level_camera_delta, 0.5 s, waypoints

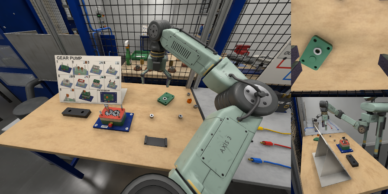R 53 284 461, -1 100 0, -99 -1 14, 120. Base. Camera 1295, 0 63 78, 100 0 0

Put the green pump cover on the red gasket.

R499500500500500500500 B507491500
